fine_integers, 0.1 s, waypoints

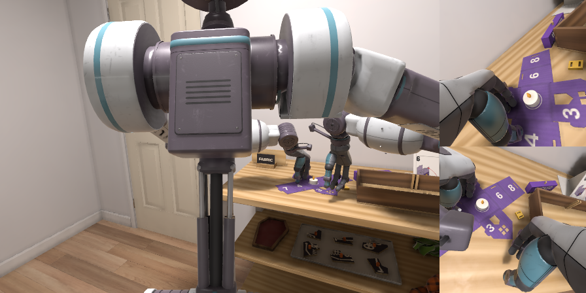R 445 -384 72, -27 31 -91, 59 -69 -41, 34, tips 21 31 153, 30 85 154, 6 85 154. L 645 -311 22, 1 1 -100, -82 57 0, 43, tips 21 -27 153, 30 -90 154, 6 -90 155. Base. Camera -515 -57 473, 96 10 -24, 9 -99 -4
44511,-38402,7151,-25688,-9433,2035,3410,2126,3082,15295,2966,8531,15442,579,8533,15430,64520,-31149,2215,-14464,27729,49,4279,2145,-2696,15281,3002,-9048,15439,555,-8981,15456,0,0,0

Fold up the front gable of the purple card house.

44538,-38457,7195,-25734,-9542,2175,3415,2126,3008,15300,2964,8553,15446,596,8468,15404,64106,-30191,1717,-14482,27734,110,4317,2194,-2534,15313,2984,-8989,15441,552,-9049,15459,-46,81,-7
